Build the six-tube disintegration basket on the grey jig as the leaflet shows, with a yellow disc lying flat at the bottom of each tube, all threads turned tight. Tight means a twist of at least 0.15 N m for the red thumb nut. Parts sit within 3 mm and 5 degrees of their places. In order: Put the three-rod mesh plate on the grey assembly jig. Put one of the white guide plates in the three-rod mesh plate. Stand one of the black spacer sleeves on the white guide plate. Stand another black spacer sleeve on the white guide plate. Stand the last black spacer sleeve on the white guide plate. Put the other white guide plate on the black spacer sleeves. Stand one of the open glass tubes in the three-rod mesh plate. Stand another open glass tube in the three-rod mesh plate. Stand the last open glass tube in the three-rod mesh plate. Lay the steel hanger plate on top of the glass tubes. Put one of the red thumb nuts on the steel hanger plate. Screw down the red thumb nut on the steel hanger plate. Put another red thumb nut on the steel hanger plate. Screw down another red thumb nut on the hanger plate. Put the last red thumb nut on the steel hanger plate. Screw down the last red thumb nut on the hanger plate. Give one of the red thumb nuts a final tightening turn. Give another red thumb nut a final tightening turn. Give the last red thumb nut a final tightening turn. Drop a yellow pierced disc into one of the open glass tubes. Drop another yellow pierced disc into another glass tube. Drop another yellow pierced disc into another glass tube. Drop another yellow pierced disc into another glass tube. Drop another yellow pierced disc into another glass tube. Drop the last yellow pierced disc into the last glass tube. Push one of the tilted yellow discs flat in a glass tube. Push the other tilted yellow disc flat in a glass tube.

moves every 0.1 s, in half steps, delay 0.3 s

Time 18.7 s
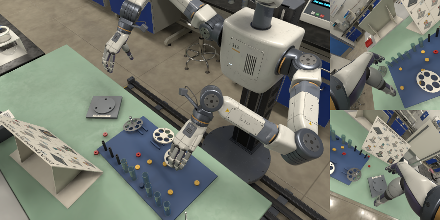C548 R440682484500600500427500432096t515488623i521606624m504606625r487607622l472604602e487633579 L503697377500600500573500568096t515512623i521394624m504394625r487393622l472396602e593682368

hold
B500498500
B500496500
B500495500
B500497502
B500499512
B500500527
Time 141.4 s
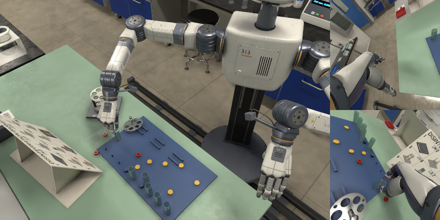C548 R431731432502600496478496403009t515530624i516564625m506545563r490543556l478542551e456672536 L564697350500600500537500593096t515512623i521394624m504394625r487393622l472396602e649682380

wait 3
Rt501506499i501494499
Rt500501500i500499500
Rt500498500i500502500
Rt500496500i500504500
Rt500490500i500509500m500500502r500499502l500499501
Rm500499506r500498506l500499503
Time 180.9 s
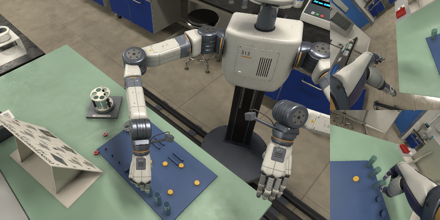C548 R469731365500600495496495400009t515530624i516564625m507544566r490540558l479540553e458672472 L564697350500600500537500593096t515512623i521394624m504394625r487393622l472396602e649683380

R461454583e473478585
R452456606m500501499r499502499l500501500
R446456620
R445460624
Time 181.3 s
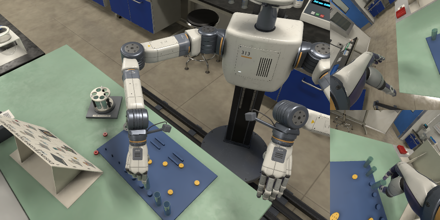C548 R465721373500600495496495400009t515530624i516564625m507544563r490541556l478541551e454668482 L564697350500600500537500593096t515512623i521394624m504394625r487393622l472396602e649683380

R445462624
R445464624
R443466626
R441468626
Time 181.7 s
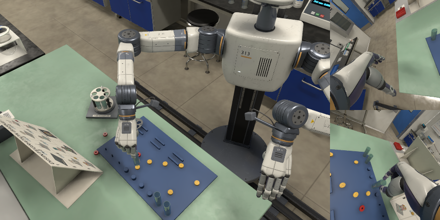C548 R455714394500600495496495400009t515530624i516564625m507545562r490543556l478542551e451668500 L564697350500600500537500593096t515512623i521394624m504394625r487393622l472396602e649683380

R443470626500502498500
R443470626
R443470626
R443470626
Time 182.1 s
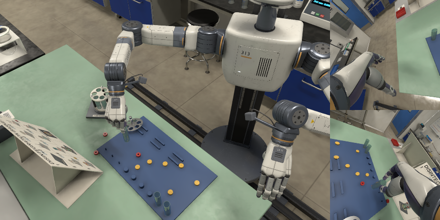C548 R444707418500600494496494400009t515530624i516564625m507545562r490543556l478542551e452670523 L564697350500600500537500593096t515512623i521394624m504394625r487393622l472396602e649683380

R443472624e537522573
R443474626e534524563
R443478628e534528555
R443478626
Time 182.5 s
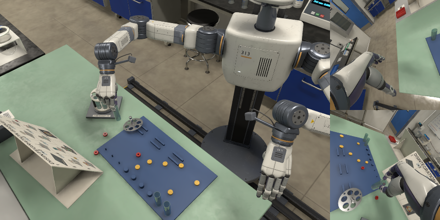C548 R433701443500600494495494400009t515530624i516564625m507545562r490543556l478542551e459674542 L564697350500600500537500593096t515512623i521394624m504394625r487393622l472396602e649683380

R441480626
R443482626
R446488618
R454498604
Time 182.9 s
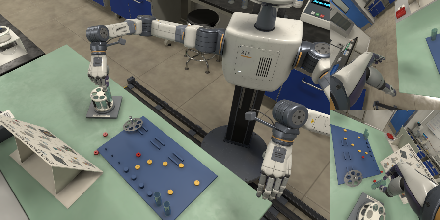C548 R422697467500600494495494400009t515530624i516564625m507545562r490543556l478542551e465679554 L564697350500600500537500593096t515512623i521394624m504394625r487393622l472396602e649683380

R467520571
R479540541e512516512
R491552514e512514512
R496548504e510512510
